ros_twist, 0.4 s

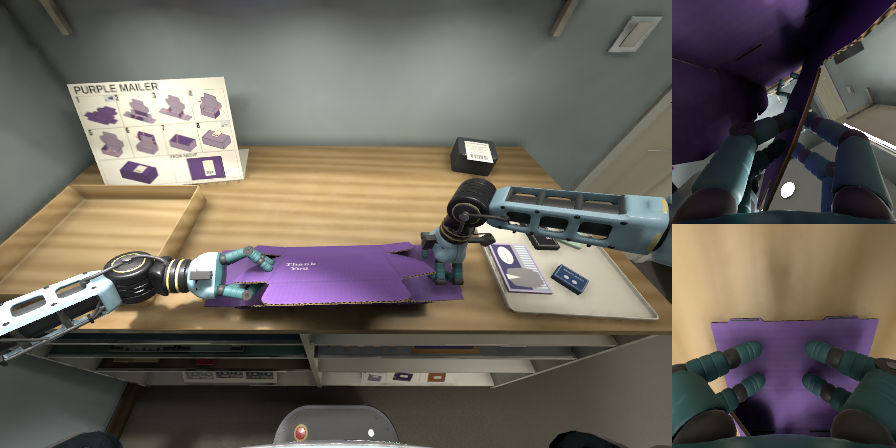R 435 -238 -2, 1 0 -100, -100 -1 -1, 37, tips 19 -27 111, 19 26 111, -19 26 111, -19 -27 111. L 363 134 94, 15 -97 -21, 86 3 50, 0, tips 16 22 130, 19 8 125, -19 -3 127, -19 10 126. Base. Head 0 49. Camera 123 2 511, 66 0 -75, 0 -100 0

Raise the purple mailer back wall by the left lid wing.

right_twist: {linear: {x: 0.000, y: 0.000, z: 0.000}, angular: {x: 0.00, y: 0.00, z: 0.00}}
right_gripper: {position: 0.042}
right_thumb: {thumb_x: 0.000, thumb_y: 0.000, thumb_z: 0.000}
right_index: {index_x: 0.000, index_y: 0.000, index_z: 0.000}
right_middle: {middle_x: 0.000, middle_y: 0.000, middle_z: 0.000}
right_ring: {ring_x: 0.000, ring_y: 0.000, ring_z: 0.000}
left_twist: {linear: {x: 0.022, y: -0.001, z: 0.024}, angular: {x: -0.01, y: 0.16, z: 0.00}}
left_gripper: {position: 0.000}
left_thumb: {thumb_x: 0.000, thumb_y: 0.000, thumb_z: 0.000}
left_index: {index_x: 0.000, index_y: 0.000, index_z: 0.000}
left_middle: {middle_x: 0.000, middle_y: 0.000, middle_z: 0.000}
left_ring: {ring_x: 0.000, ring_y: 0.000, ring_z: 0.000}
cmd_vel: {linear: {x: 0.000, y: 0.000}, angular: {z: 0.000}}
head: {pan: 0.00, tilt: 0.00}
